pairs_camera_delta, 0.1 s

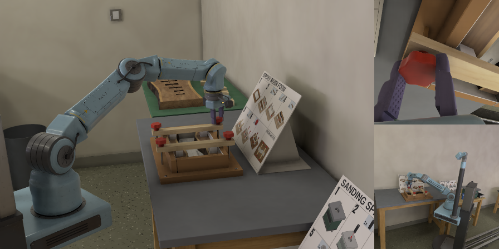R 107 -15 1920, 5 95 31, -68 26 -68, 33. Base. Camera 693, -5 -95 -31

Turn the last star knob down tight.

position x=-1 y=-1 z=+3 rotation rx=+1.1 ry=+23.3 rz=+7.5 grip=-32 | base forward=+0 left=+0 turn_left=+0.0
